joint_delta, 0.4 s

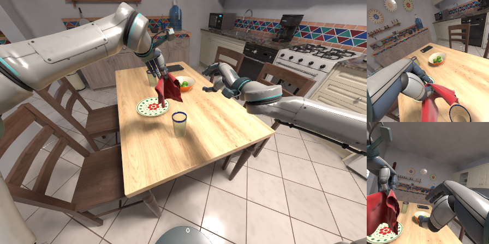R joints 150 65 49 124 -137 -32 117, 580 -106 333, 60 55 -58, 72 -7 69, 45, tips 15 17 122, 21 77 123, 4 78 123, -13 79 120, -28 80 107. L joints 139 29 65 80 84 71 -136, 637 52 334, 15 -30 -94, -98 -15 -11, 0, tips 15 -38 123, 21 -52 120, 3 -49 124, -13 -48 119, -27 -49 106. Torso joints 648. Camera 133 -4 539, 73 -3 -69, -4 -100 0

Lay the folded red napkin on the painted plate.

R342462615519284291790501t500500500i500500500m500499500r500500500l500501501 L478421477378498552536501t502484494i499506498m501505498r500500500l500499501
